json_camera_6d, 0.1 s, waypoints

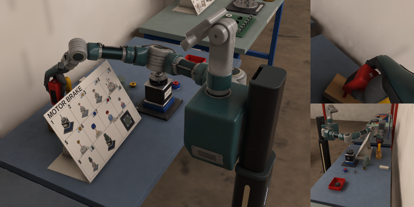R -403 -50 1601, -3 84 53, -95 -20 26, 36, tips 19 20 125, 23 71 126, 6 70 125, -10 43 56, -22 41 51. Base. Camera 1803, -2 -82 -57
{"arm": {"position": [-0.403, -0.050, 1.601], "rotation": [-0.323, 0.498, -0.805, -0.946, -0.198, 0.257], "gripper": 0.036, "thumb": [0.019, 0.020, 0.125], "index": [0.023, 0.071, 0.126], "middle": [0.006, 0.070, 0.125], "ring": [-0.010, 0.043, 0.056], "little": [-0.022, 0.041, 0.051]}, "base": [0.000, 0.000, 0.000]}

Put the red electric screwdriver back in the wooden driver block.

{"arm": {"position": [-0.403, -0.051, 1.601], "rotation": [-0.331, 0.492, -0.805, -0.943, -0.194, 0.270], "gripper": 0.039, "thumb": [0.019, 0.018, 0.125], "index": [0.023, 0.073, 0.126], "middle": [0.006, 0.072, 0.126], "ring": [-0.010, 0.043, 0.055], "little": [-0.021, 0.041, 0.052]}, "base": [0.000, 0.000, 0.000]}
